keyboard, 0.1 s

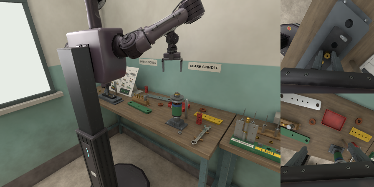R 207 243 1003, 0 100 0, 94 0 -34, 110. L -362 503 1317, 0 100 0, 25 0 97, 22. Base. Camera 561, -3 37 93, 100 8 0

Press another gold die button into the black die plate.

L> z8
